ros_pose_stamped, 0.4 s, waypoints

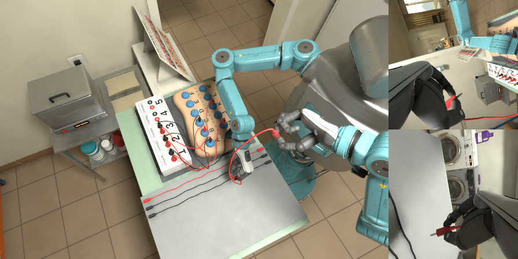R 513 -52 968, 60 3 -80, -2 100 2, 0, tips 12 37 123, 24 55 125, 7 44 66. L 481 -17 1378, 73 -43 -53, 51 86 0, 2, tips 18 -34 106, 19 -57 107, 7 -45 63. Base. Camera 757 87 1896, -22 -39 -89, -83 56 -3
right_pose: {position: {x: 0.5129, y: -0.0520, z: 0.9682}, orientation: {x: -0.006, y: 0.949, z: 0.013, w: 0.314}}
right_gripper: {position: 0.0000}
right_thumb: {thumb_x: 0.0122, thumb_y: 0.0371, thumb_z: 0.1232}
right_index: {index_x: 0.0237, index_y: 0.0550, index_z: 0.1255}
right_middle: {middle_x: 0.0067, middle_y: 0.0436, middle_z: 0.0664}
left_pose: {position: {x: 0.4810, y: -0.0166, z: 1.3778}, orientation: {x: 0.232, y: 0.844, z: -0.128, w: 0.467}}
left_gripper: {position: 0.0016}
left_thumb: {thumb_x: 0.0181, thumb_y: -0.0343, thumb_z: 0.1063}
left_index: {index_x: 0.0186, index_y: -0.0565, index_z: 0.1069}
left_middle: {middle_x: 0.0066, middle_y: -0.0452, middle_z: 0.0628}
base: {forward: 0.0000, left: 0.0000, turn_left: 0.000}

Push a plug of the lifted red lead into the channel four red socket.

right_pose: {position: {x: 0.5327, y: -0.1306, z: 1.0046}, orientation: {x: 0.013, y: 0.948, z: 0.011, w: 0.317}}
right_thumb: {thumb_x: 0.0179, thumb_y: 0.0565, thumb_z: 0.1156}
right_index: {index_x: 0.0197, index_y: 0.0362, index_z: 0.1168}
right_middle: {middle_x: 0.0067, middle_y: 0.0436, middle_z: 0.0638}
left_pose: {position: {x: 0.4833, y: -0.0309, z: 1.3328}, orientation: {x: 0.269, y: 0.826, z: -0.155, w: 0.471}}
left_gripper: {position: 0.0005}
left_thumb: {thumb_x: 0.0191, thumb_y: -0.0449, thumb_z: 0.1013}
left_index: {index_x: 0.0214, index_y: -0.0456, index_z: 0.0999}
left_middle: {middle_x: 0.0066, middle_y: -0.0449, middle_z: 0.0628}
